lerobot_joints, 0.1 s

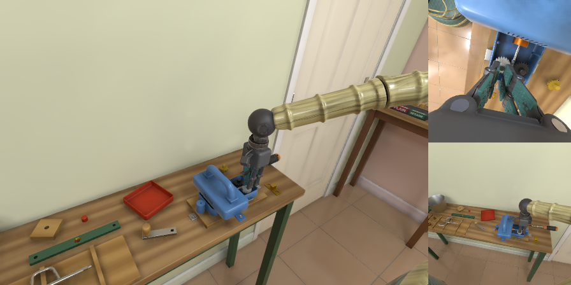R joints 129 60 39 119 -81 -68 -38, 625 -346 937, 0 0 -100, 100 -5 0, 11. Torso joints 644. Base. Camera 191 196 1514, 65 -54 -53, -60 -80 7
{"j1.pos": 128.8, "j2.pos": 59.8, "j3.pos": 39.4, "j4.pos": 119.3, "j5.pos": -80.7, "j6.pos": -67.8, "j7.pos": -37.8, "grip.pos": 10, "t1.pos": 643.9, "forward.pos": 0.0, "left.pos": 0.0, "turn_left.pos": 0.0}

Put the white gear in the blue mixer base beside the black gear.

{"j1.pos": 128.6, "j2.pos": 59.6, "j3.pos": 39.2, "j4.pos": 119.3, "j5.pos": -81.1, "j6.pos": -67.5, "j7.pos": -37.6, "grip.pos": 7, "t1.pos": 643.9, "forward.pos": 0.0, "left.pos": 0.0, "turn_left.pos": 0.0}
